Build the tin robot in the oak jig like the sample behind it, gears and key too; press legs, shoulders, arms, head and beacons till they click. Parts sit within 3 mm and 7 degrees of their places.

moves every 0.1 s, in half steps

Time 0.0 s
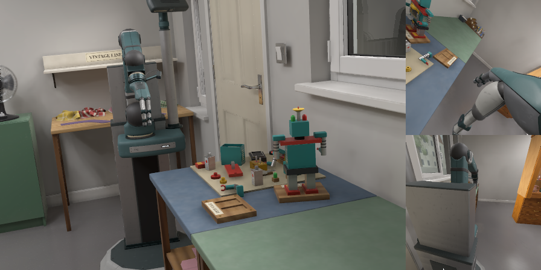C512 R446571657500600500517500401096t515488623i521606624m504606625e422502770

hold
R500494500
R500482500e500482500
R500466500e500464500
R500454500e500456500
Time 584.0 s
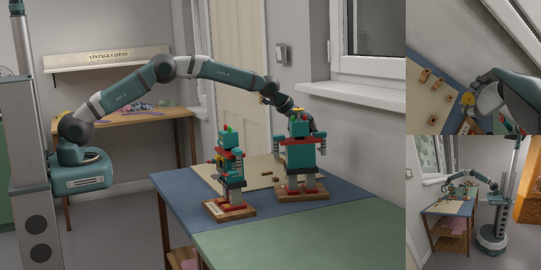C512 R580597644501600500599499515030t515521625i525566626m506567625e468525624

R456414466t501508498
R457414464500504500500
R458414463502506501500
R458414463500506503500
R457414464499504502500
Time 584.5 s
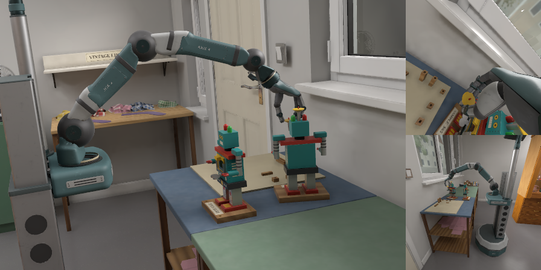C512 R568574635501600500599499510029t515522624i525566626m506566625e454506619

R455416463500504500500
R452418460500506500500
R446430456499506502500
R438446447499508502500
R430466440500510500500
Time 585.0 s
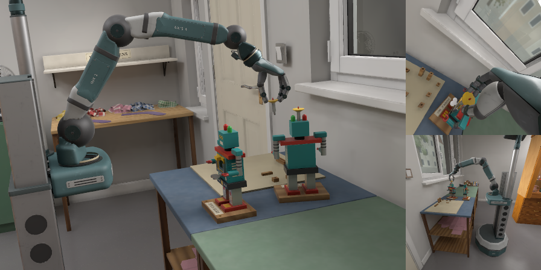C512 R553555622502600500600498504029t515522624i525566626m506566625e438493614

R423484436500512500500
R422496434499512502500
R423500433499512502500
R421502432500514500500
R421500432500516500500
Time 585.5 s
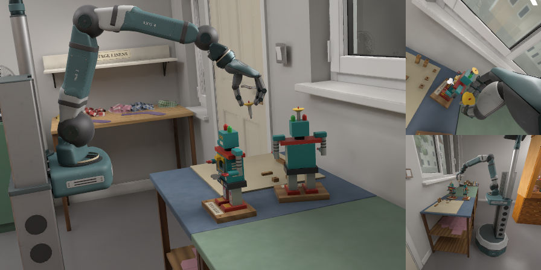C512 R531554605503600500600497492029t515522624i525566626m506566625e417484611

R423500433499516502500
R426502435499516502500
R436502443499514502500
R450500456499510502500
R471500472499506502500
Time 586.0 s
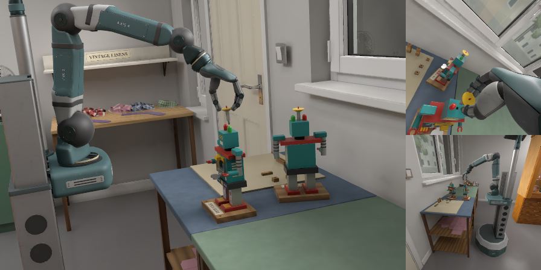C512 R515555592503600500598497480029t515522624i525566626m506566625e401482611

R488500486
hold
hold
hold
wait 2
R500500497
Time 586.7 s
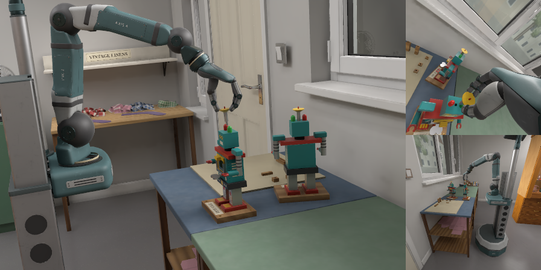C512 R514555590502600499598498479029t515522624i525566626m506566625e400482611

hold
hold
hold
R504514501502502501500
R510528500503502502500
R508526499
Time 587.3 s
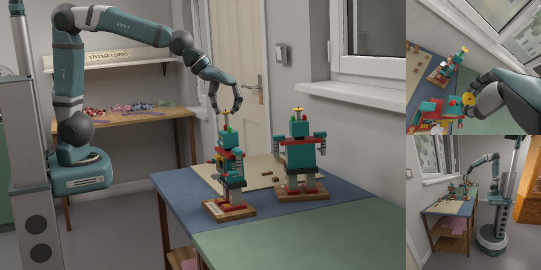C512 R515558590501600500598499478029t515522624i525566626m506566625e402482611

R503516500
R497508500
R499506502t502508499i498494499
R500506500
Rt500504500
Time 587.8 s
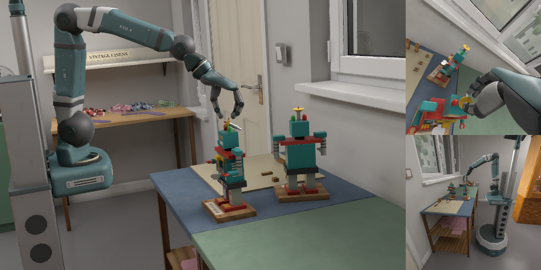C512 R515560590501600500598499478020t516528624i523561625m506565624e403482611

Rt499502500i500498500m500498500
Rt499501501i501497501m500497501
Rt499502501m500497501
Rt500503500i501496500m500496500
Rt500505500i500494500m500495500
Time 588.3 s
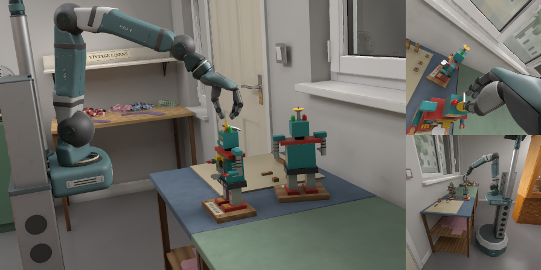C512 R515560590501600500598499478013t515531624i524557626m506561625e403482611

Rt500498500i500499500m500503500
R500490500t500487500i500519499m500515500
R500480500i500521500
R500476500i500516500
R500480500
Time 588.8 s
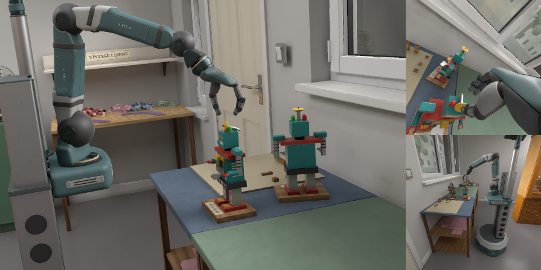C512 R515557590501600500598499478038t515521624i524573626m506574625e402482611

R500488500
hold
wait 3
Rt500498501i499504501m500497499
Rt499490502i497513502m499485490
Rt500479501i495523500m499473474
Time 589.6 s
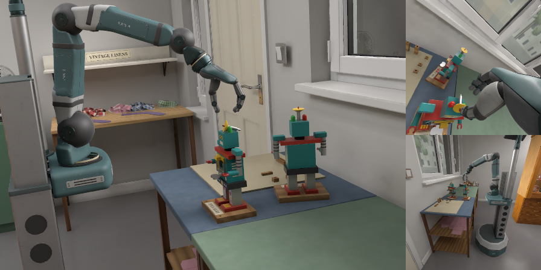C512 R515555590501600500598499478043t515516625i523579627m506570622e402482611

Rt500473498i493526497m500475462
Rt501478497i494518496m501485465
Ri496509497m501495476
Rt500495499
Rm500499494
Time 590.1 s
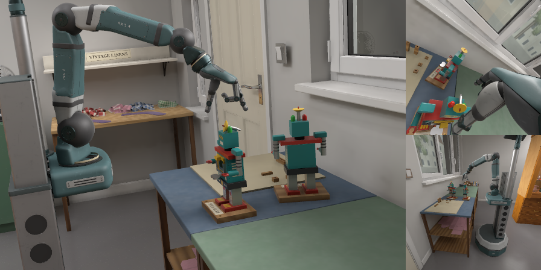C512 R515555590501600500598499478070t515488623i515602625m506544577e402482611

Rt500503501i500497501
R500500500496494502500t500512501i500488500
R500502503492486504500t500511501i500489500
R501506506488478506500t500513500i500491499
R499508507485474506500t500511500i500490500
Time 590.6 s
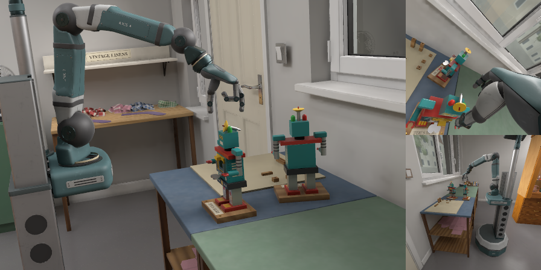C512 R515556591498600494599501488052t515500624i515590625m506543574e403482611

R499506507484474508500t500512500i500487500
R499506507484472508500t500513500i500488500
R498506509484472508500t500511500i500488500
R498506509485472506500t500510500i500488500
R499506507485474506500t500509500i500489500
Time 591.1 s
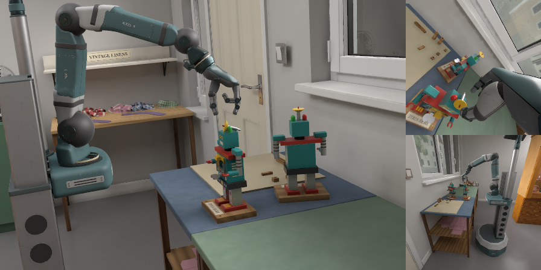C512 R514558592495597478599508513025t515517624i516572626m506543574e404482611

R499508507486476505500t500509500i500494500
R499506507489480504500t500505499i500497499
R499504504492486504500t501517496i502480494m500501498
R499502502496492502500t500503500i500499500m500501500
Rt499501501
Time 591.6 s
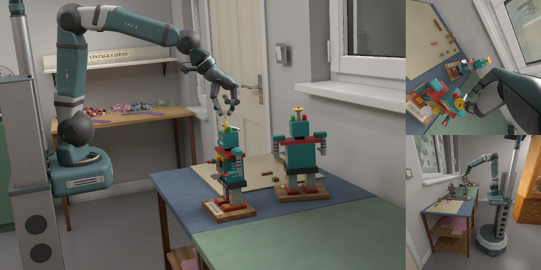C512 R514559593496595468595513528002t516533623i517555623m506544573e405482611

Rt499496502
Ri499504501
hold
R500506497
R501514496
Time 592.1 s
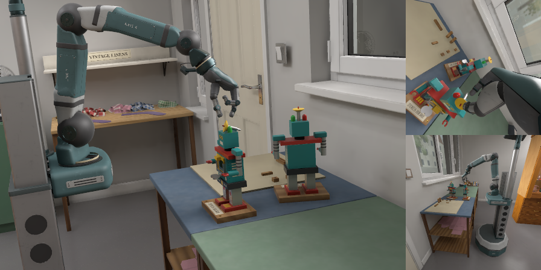C512 R514560592496595468595513528011t515529625i515564626m506544574e405482611

R499520494500500500500
R499518494
R499516494
R499516494498500499500
R499512494
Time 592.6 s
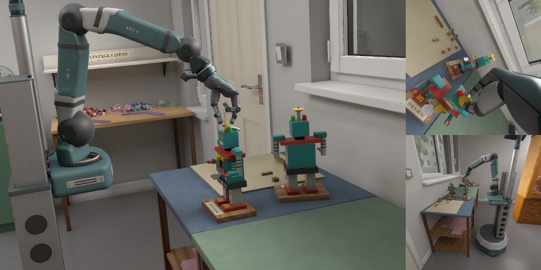C512 R514565591497595468595513528011t515529625i515564626m506544574e407482610

hold
hold
Rt500505500i500496500
Rt500506500i500494500
Rt500506500
Rt500505500i501494500
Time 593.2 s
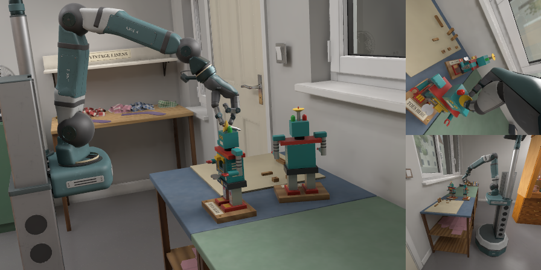C512 R514565591497595468595513528003t515534625i516560626m506544574e407482610

Rt500505500i501494500
Rt500505500i501494500
Rt500505500i501494500
Rt500504498i500495498
Rt501507497i501492497m500500497
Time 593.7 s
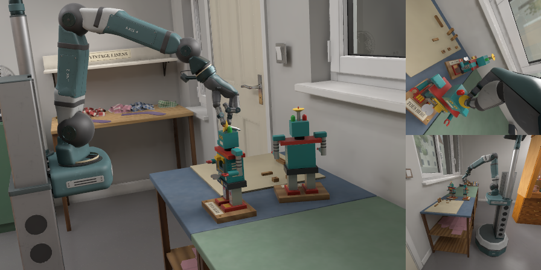C512 R514565591497595467595513528000t515537625i516554626m506544574e407482610

Ri501494497
Ri501497498m500500497
Ri500498498m500500497
Ri500498498m500500497
hold
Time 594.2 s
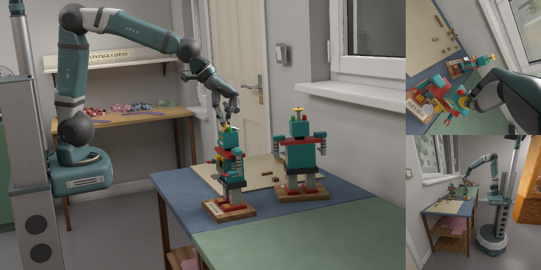C512 R514565591497595468595513528000t515535625i517551625m506544569e407482610

R500494500i500498498m500500497
R500484500
R500474500m500500497
R500468500
R500466500
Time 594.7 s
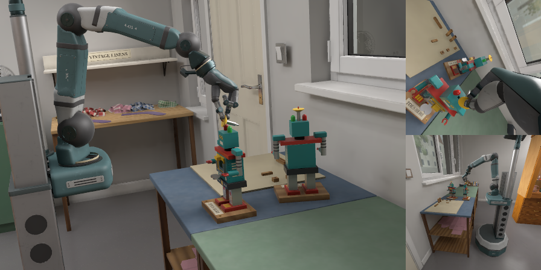C512 R514560591497595468595513528000t515536625i517551625m506544565e405482611

R500464500
R500464500
R500466500
R500478500
hold
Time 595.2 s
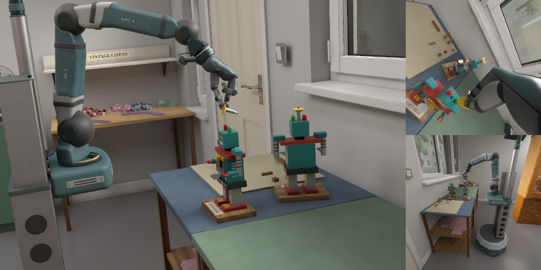C512 R514551591497595468595513528000t515536625i517551625m506544565e403482611

hold
hold
R500498500
R500490500e503492500
R500480500e503478500
R500468500e503466500
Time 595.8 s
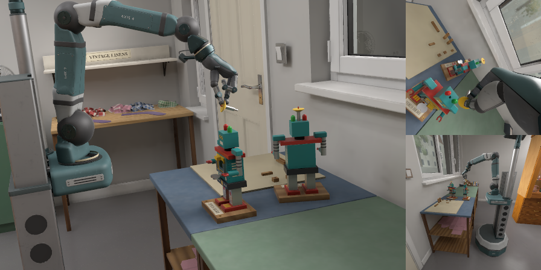C512 R514549591497595468595513528000t515536625i517551625m506544565e403480611

R500458500e500460500
R500448500e500458500
R500450500e500458500
R500456500e501458498
R500460500t502509498i500499499e503458500
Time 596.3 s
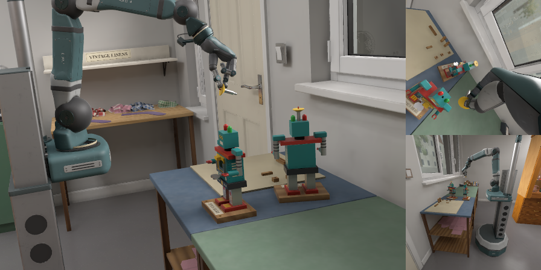C512 R514536591497595468595513528000t515536625i517551625m506544565e403468611

R500456500e500458500
R500458500e501458498
R500458500e500458500
R500458500e501458498
R500458500e500458500
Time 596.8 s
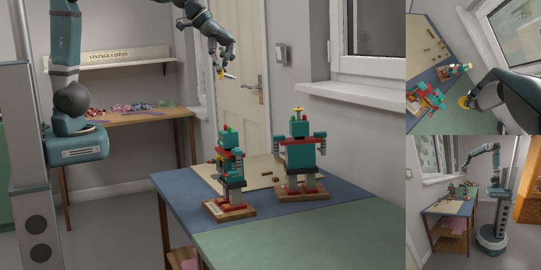C512 R514524591497595468595513528000t515536625i517552626m506544565e403457611

R500458500e501458498
R500460500e503458500
R500460500e503458500
R500460500e501458498
R500462500e503458500
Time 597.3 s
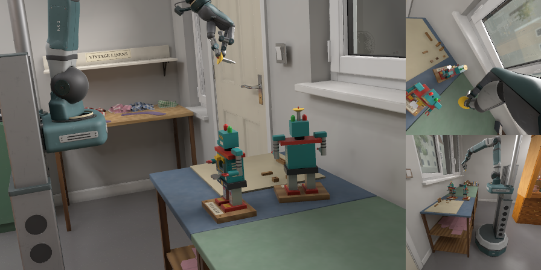C512 R514513591497595468595513528000t515536625i517552626m506544565e403445611

R498472499e503460500
R500484500e503474500
R500494500
hold
hold
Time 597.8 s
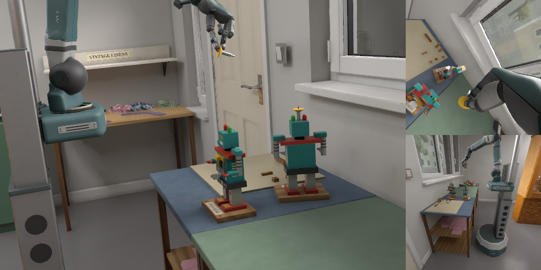C512 R514509591497595468595513528000t515536625i517552626m506544565e403440611

hold
hold
R503510500504504511500
R507524498508508519500
R511534496510512526500
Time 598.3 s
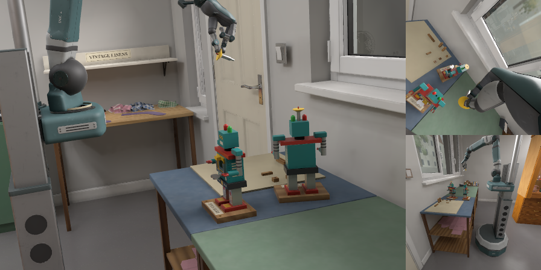C512 R515513591486595472595521524000t515536625i517552626m506544565e408440610

R508536496511514529500
R508538496511514529500
R508538496510514530500
R510540497510514530500
R510540497508516529500
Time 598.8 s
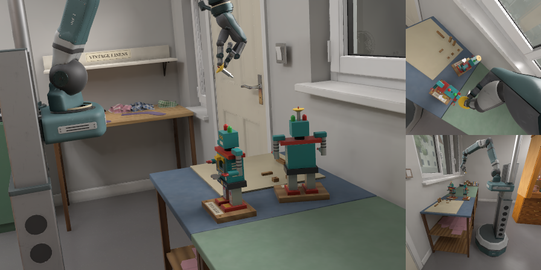C512 R516523590457589484588545515000t515536625i517552626m506544565e426445607

R508540496508516529500
R508540496507516531500
R508542496507516531500
R508542496505514529500
R507542498505514529500
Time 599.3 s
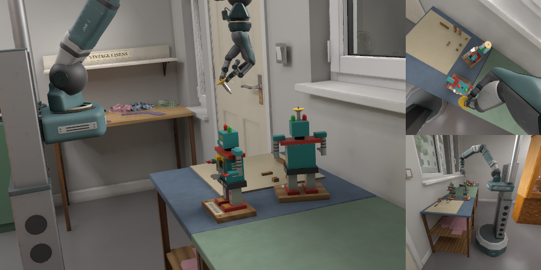C512 R517534590432574498573568506000t515536625i517552626m506544565e444456603

R507542498504516531500
R507542498504516531500
R507542498503514532500
R507542498501514531500
R507544498501514531500
